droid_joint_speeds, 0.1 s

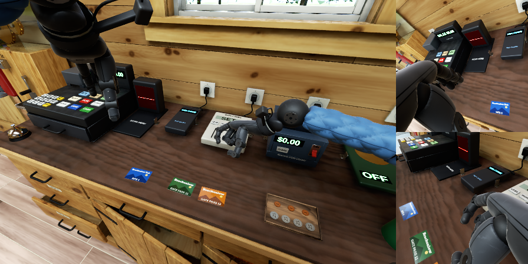R joints 36 75 -36 116 84 -47 49, 478 -287 141, -5 62 -78, 99 -4 -10, 28, tips 17 16 108, 27 77 109, 6 44 75, -13 40 67. L joints 113 11 -77 92 73 -100 78, 498 -16 360, 0 0 -100, -100 0 0, 96, tips 17 13 122, 29 -106 123, 6 -107 125, -18 -107 121. Torso joints 408. Camera 123 -38 527, 73 -33 -60, -41 -91 0

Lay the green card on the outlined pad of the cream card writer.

[0.27, -0.51, -0.24, 0.27, -1.19, -0.80, 1.24, 0.70, 0.000, 0.000, 0.000, 0.000, 0.000, 0.000, 0.000, 0.000, 0.000, 0.000, 0.000, 0.000, 0.00, 0.00, 0.00, 0.00, 0.00, 0.00, 0.00, 0.00, 0.000, 0.000, 0.000, 0.000, 0.000, 0.000, 0.000, 0.000, 0.000, 0.000, 0.000, 0.000, 0.000]
